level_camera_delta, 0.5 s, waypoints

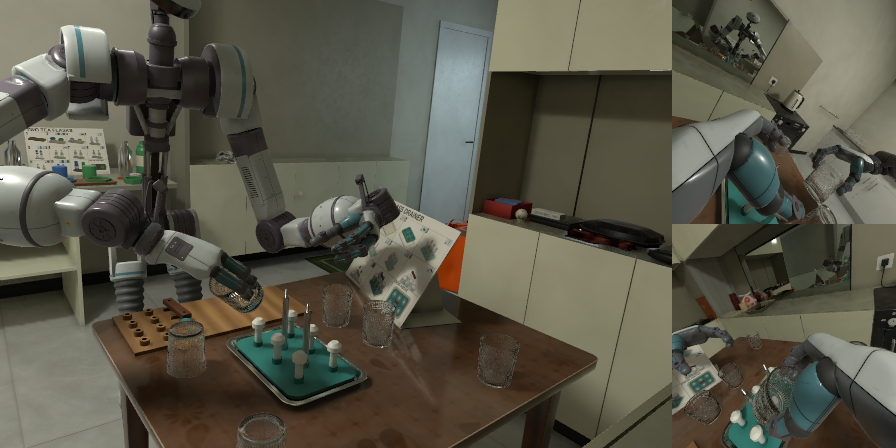R -185 362 911, 43 68 59, 80 1 -60, 70, tips 22 11 153, 34 101 155, 9 102 154. L 5 319 1060, -81 37 -45, -47 5 88, 92, tips 21 -2 153, 33 -114 155, 9 -114 154. Base. Camera 572, 2 24 97, 100 -7 0

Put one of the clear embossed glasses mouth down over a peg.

R529461551548531481485t502525498i499487499m500488498 L482483516485491540501t500500500i500500500m500499500 B500500500
